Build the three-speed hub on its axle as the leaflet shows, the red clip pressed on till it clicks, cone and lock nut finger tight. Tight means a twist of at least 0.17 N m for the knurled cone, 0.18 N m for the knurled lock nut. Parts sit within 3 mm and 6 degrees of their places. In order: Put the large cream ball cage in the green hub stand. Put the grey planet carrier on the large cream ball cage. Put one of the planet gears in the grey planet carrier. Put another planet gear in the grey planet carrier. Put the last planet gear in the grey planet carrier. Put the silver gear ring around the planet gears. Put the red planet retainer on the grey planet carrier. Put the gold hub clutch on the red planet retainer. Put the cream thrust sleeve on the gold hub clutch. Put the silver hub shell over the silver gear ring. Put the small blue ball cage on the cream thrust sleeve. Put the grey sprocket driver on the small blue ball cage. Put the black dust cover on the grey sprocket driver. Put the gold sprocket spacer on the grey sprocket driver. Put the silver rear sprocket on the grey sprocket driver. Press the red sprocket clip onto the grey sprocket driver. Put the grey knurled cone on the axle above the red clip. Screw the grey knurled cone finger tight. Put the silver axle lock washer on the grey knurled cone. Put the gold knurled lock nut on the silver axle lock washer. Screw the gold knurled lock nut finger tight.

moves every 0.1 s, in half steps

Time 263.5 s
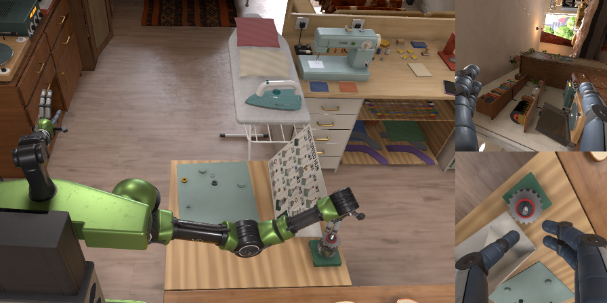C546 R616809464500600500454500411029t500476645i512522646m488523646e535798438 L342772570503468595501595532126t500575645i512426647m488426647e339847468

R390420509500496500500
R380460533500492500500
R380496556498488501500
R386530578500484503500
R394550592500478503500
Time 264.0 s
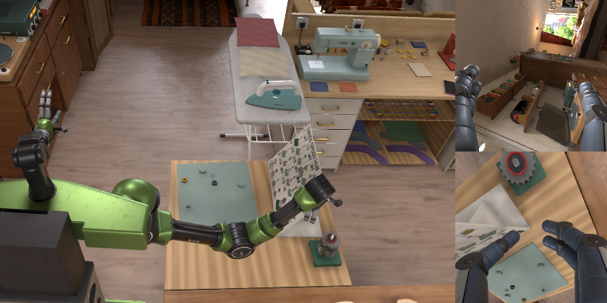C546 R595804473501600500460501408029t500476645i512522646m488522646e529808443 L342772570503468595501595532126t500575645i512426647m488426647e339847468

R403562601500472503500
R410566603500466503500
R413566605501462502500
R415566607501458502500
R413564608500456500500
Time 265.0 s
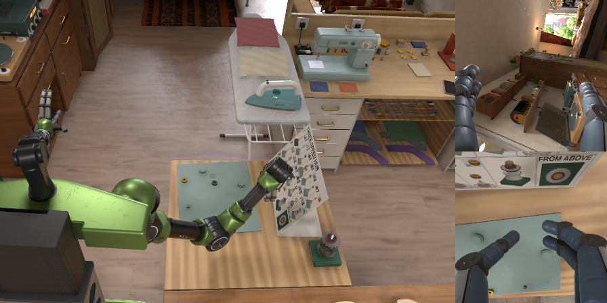C546 R560827513500600500512500401029t500476645i512522646m488522646e507827461 L342772570503468595501595532126t500575645i512426647m488426647e339847468

R388532597500464500500
R382526593500466500500
R381522592500466500500
R377522590501466502500
R376522588501464502500
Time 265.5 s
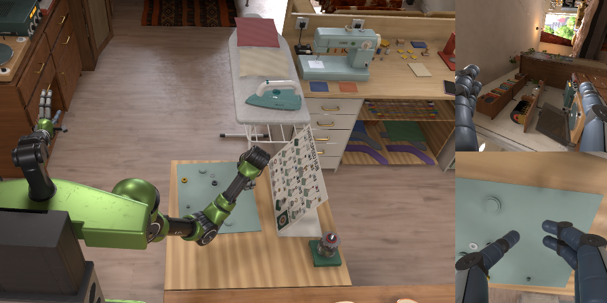C546 R538833531500600499534499406029t500476645i512522646m488522646e496831469 L342772570503468595501595532126t500575645i512426647m488426647e339847468

R377526585501464502500
R378534584500464500500
R381544582500466500500
R391562575500470500500
R404578565503474500500
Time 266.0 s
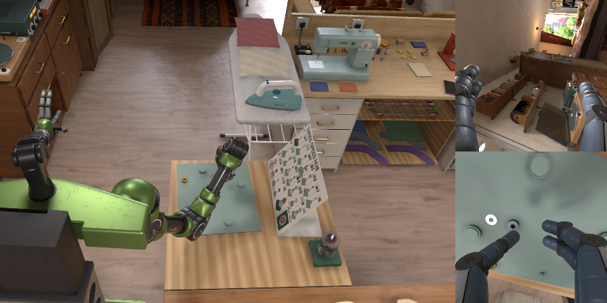C546 R516841547500600499554499416029t500476645i512522646m488522646e485834475 L342772571503468595501595532126t500575645i512426647m488426647e339847468

R430590546503480500500
R452588530503484500500
R473566514
hold
hold
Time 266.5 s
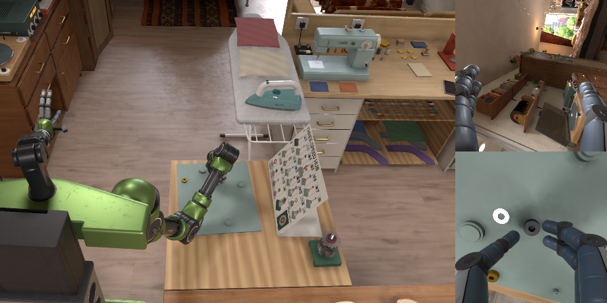C546 R508854552500600500561500421029t500476645i512522646m488522646e478838473 L342772570503468595501595532126t500575645i512426647m488426647e339847468

hold
R499498498500500500500
hold
R499498498
R499502498
R499506498
R499512498
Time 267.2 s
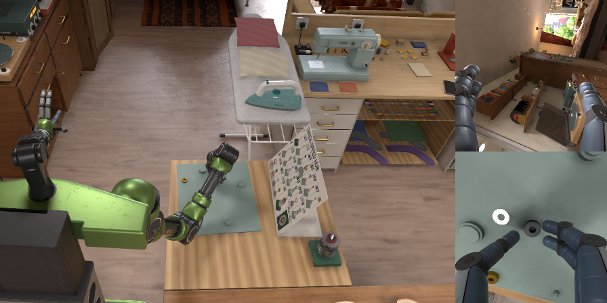C546 R508855552500600500561500421029t500476645i512522646m488522646e478838473 L342772570503468595501595532126t500575645i512426647m488426647e339847468

R499516498
R499518498
R499518498
R499514498
R499510498
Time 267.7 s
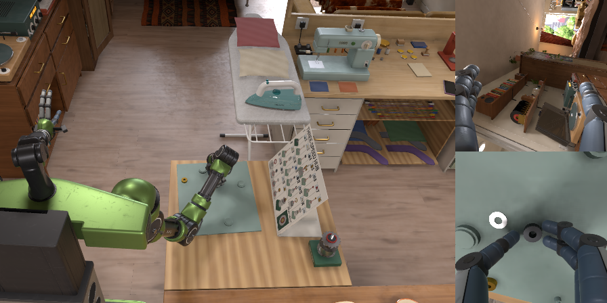C546 R508859552500600500561500421029t500476645i512522646m488522646e477839472 L342772570503468595501595532126t500575645i512426647m488426647e339847468

hold
hold
hold
R499500498t500505500i500495500m500496500
hold
Rt500505500i500495500m500496500
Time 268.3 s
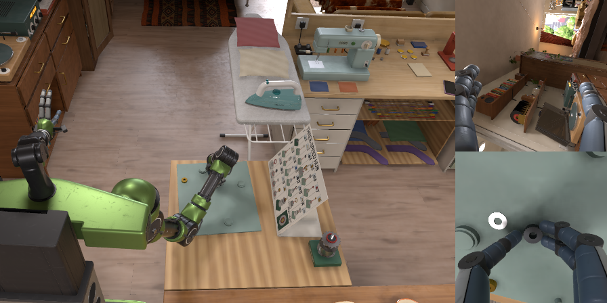C546 R508859552500600500561500421022t500480645i512519647m488519646e477839472 L342772570503468595501595532126t500575645i512426647m488426647e339847468

Rt500505500i500495500m500496500
Rt500505500i500495500m500496500
Rt500505500i500495500m500495500
Rt500502499i500499499m500499499
Rt500505498i500497499m500497499
hold
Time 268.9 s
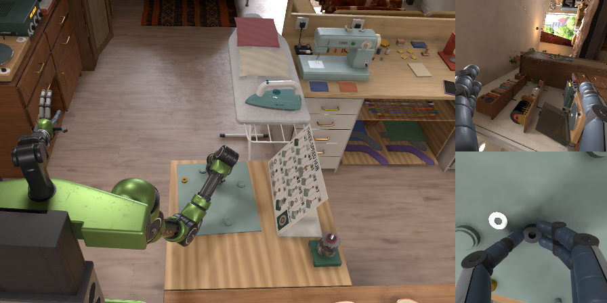C546 R508859552500600500561500421017t500482646i512516647m488517646e477839472 L342772570503468595501595532126t500575645i512426647m488426647e339847468

Ri500496499
hold
hold
R500490497
R500478497
R500460497500504500500
